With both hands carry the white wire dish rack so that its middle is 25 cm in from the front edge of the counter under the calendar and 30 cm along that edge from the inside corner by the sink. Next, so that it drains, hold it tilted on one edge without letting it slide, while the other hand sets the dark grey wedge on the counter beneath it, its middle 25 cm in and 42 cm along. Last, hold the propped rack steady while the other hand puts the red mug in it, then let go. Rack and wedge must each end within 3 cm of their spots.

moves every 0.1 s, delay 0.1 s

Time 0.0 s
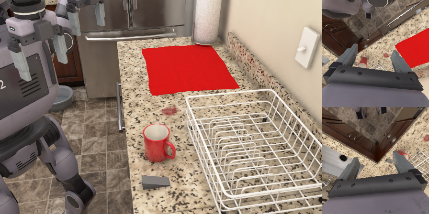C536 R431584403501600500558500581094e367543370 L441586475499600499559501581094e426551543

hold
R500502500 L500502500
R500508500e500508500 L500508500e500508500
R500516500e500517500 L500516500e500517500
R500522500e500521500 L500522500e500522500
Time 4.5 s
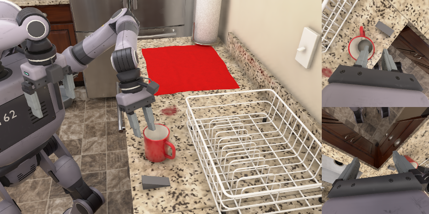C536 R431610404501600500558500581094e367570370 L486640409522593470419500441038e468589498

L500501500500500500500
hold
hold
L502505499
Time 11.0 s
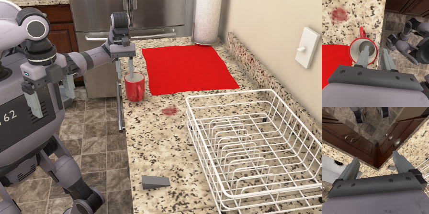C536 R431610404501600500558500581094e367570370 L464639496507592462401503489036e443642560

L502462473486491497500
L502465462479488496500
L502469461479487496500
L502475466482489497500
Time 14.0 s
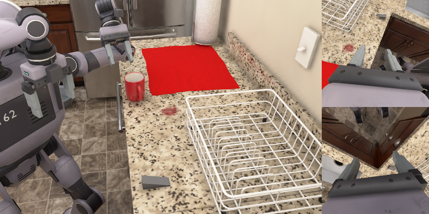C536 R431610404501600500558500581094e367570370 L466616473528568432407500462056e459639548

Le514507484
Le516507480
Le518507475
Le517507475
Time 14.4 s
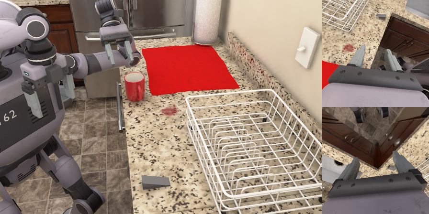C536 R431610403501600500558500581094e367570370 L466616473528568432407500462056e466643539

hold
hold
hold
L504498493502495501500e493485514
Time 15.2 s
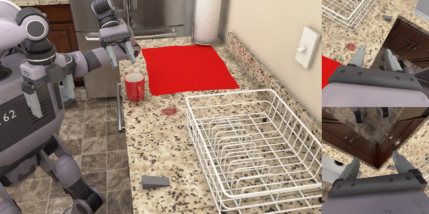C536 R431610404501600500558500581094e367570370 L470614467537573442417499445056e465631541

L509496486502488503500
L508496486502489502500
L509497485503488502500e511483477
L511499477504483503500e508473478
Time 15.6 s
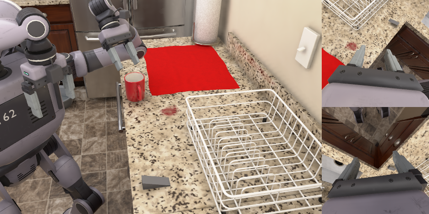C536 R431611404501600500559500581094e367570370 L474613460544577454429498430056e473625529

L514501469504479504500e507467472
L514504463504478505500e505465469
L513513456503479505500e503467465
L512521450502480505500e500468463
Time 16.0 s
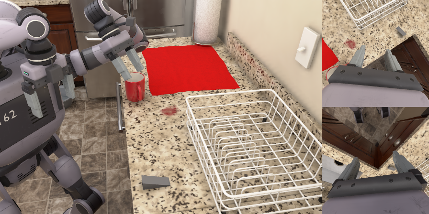C536 R431610404501600500558500581094e367570370 L479615445549583472452499412056e475610515

L510527447501482505500e497470461
L509529446501483505500e494471458
L508529447500484505500e492476453
L508529447500484505500e494489446
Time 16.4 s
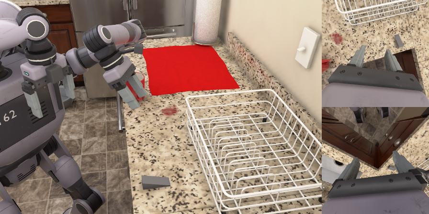C536 R431610404501600500558500581094e367570370 L484627421548587488479499402056e473597496

L508529446500484506500e495502440
L507531445500484506500
L506531446500485505500
L506531449500486505500
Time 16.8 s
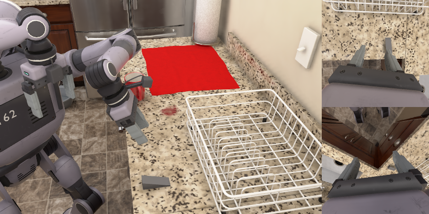C536 R431610403501600500558500581094e367570370 L488641395541591503507500400056e468600469

L504533460500489504500
L502535474500493503500
L501530487499497502500
L500523495
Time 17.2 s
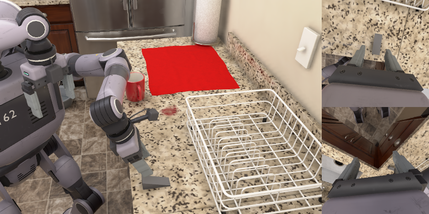C536 R431610403501600500558500581094e367570370 L489654385537593507517500401056e463608453

L499512499
hold
hold
L500501500
L502507500500503500500
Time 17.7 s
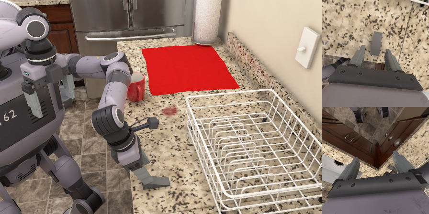C536 R431610403501600500558500581094e367570370 L489656385537593506517500401056e464610454

L503513500500505500500
L502516500
L501517500
L500516500
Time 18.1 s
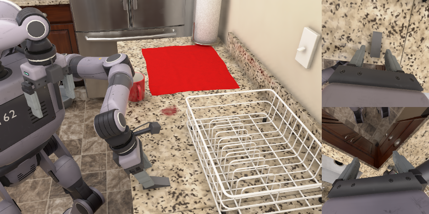C536 R431610403501600500558500581094e367570370 L489663385537593505512500401056e466613455

L500512500
L500507500
hold
L500500500
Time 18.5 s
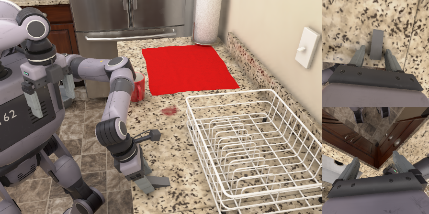C536 R431610403501600500558500581094e367570370 L489666385537593505512500401056e467614455

L500500500500501500460
L500500500500501500460
L500500500500500500460
hold
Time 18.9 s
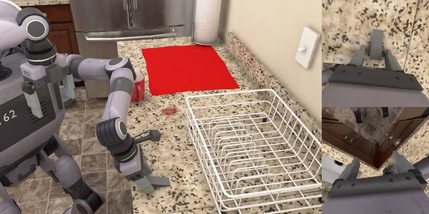C536 R431610404501600500558500581094e367570370 L489666385537593504512500401038e467614455

L500500500500500500462
hold
hold
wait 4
L500490500
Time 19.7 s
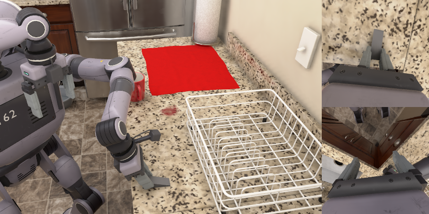C536 R431610404501600500558500581094e367570370 L489666386538593505512500401026e467614455

L501478503
L503468514500504500500
L505462526500509501500
L508458535500512501500
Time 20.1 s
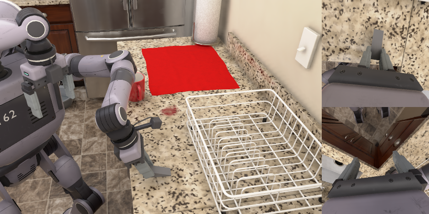C536 R431610403501600500558500581094e367570370 L491651393537593500502500400026e469608462

L509456540501513500500
L509459543501514500500
L509463546501515501500
L511471551501517501500
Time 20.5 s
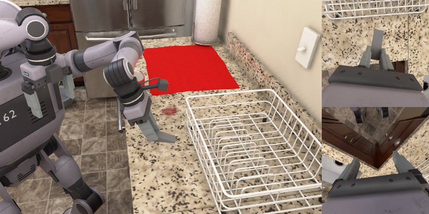C536 R431610403501600500558500581094e367570370 L495635410537593493483500401026e473601484

L512480556501518501500
L512490558500518501500
L512497559500518501500
L512500560501518501500e492518560
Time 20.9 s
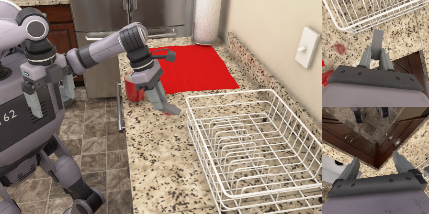C536 R431610404501600500558500581094e367570370 L501629439533593482453499412026e474605511

L512500560501519501500e487519556
L511501560501519501500e484521551
L511502560501518500500
L512504560501518500500
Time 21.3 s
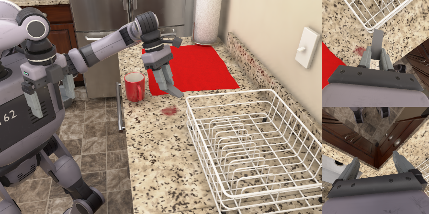C536 R431610403501600500558500581094e367570370 L506630466527593473430500429026e468615535

L511508559501519501500
L511517556501518501500
L510527553500516500500
L509536549500514500500
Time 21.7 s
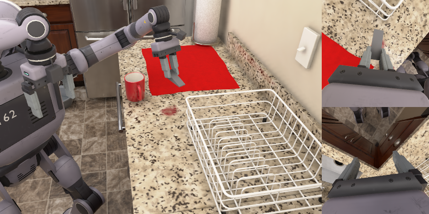C536 R431610403501600500558500581094e367570370 L510637488520593468415500447026e458625549

L508541544501513500500
L507543540501512500500
L506542536500511500500
L505535528500508500500
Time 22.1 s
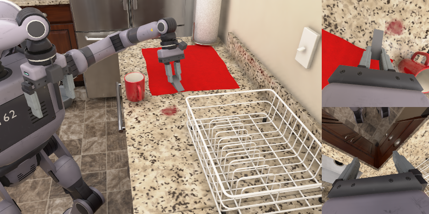C536 R431610404501600500558500581094e367570370 L514657507513593465407500464026e448633557

L503527519501505500500
L502520509
L501515502500501500500
L500508500
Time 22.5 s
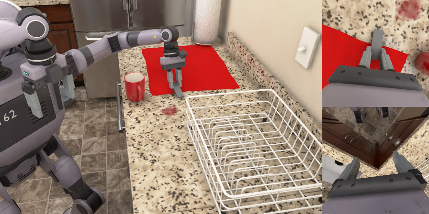C536 R431610404501600500558500581094e367570370 L515665511513593464406500467026e445634559

L499503500500500500524
hold
hold
hold
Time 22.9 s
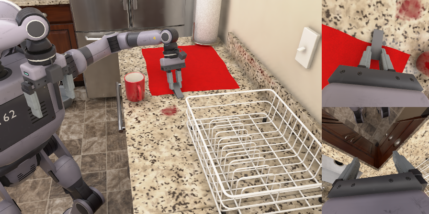C536 R430610403501600500558500581094e367570370 L515665511513592464406500467044e445634559

hold
hold
hold
hold
R504504500503506502460 L500491500
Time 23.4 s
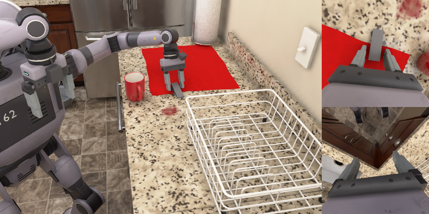C536 R431610403501600500558500581094e367570370 L515666511513593464406500467050e445634559

R509508501506512505460 L501480500
R516513501509519507460 L502470498500498501500
R521517502511526509500 L506464493500494500496
R526521502514531510460 L516466480499483499500
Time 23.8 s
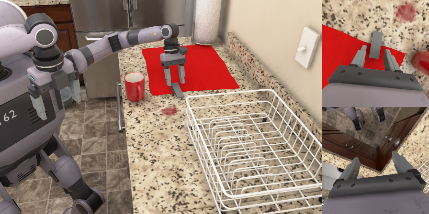C536 R437616404492599514579498561054e375575370 L516653509514593465407500464050e449632557

R530523503517534509476e520520492 L525473468498473499500
R533524503519535507500e514520487 L531477460499468498500
R535524503520535504500e509519481 L534479458499466497500e528480471
R537524502520536501500e503517477 L534480458498465497500e527477467
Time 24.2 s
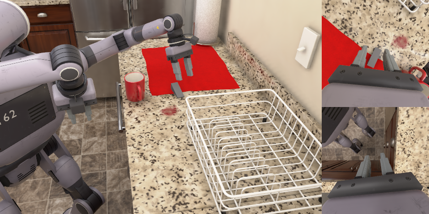C536 R451626406497590544599497512030e382584365 L529643493530592473433500426046e461625546

R539523501520536498500e497515475 L533479458498466496500e527476461
R540523500520536495500e494513475 L533480458499466496500e526476453
R540523498520536493500e492511477 L532480459499466496500e524475447
R540522497519536491500 L530481461497469497500
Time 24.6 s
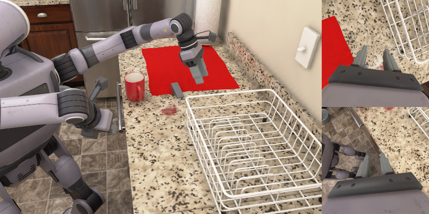C536 R469637406532572562590497457030e381590355 L543634475543590491478500402046e472614526

R541522496517536489500 L528482463496472497500
R541522495514536486500 L525490470496477497500
R540522493512535485500 L522498478497483497500
R534519493509530486500 L517507489498490498500
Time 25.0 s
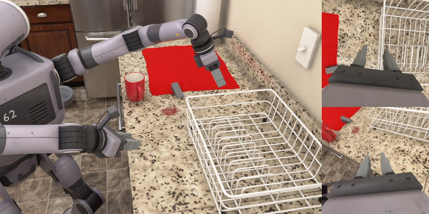C536 R485646404569551551560499420030e383595352 L553629462547588500511495401046e477607503

R528516494506525487500 L511513497
R526514496504520489500 L505509501500500500500
R526514498503516492500
R528514501501510495500 L500500500
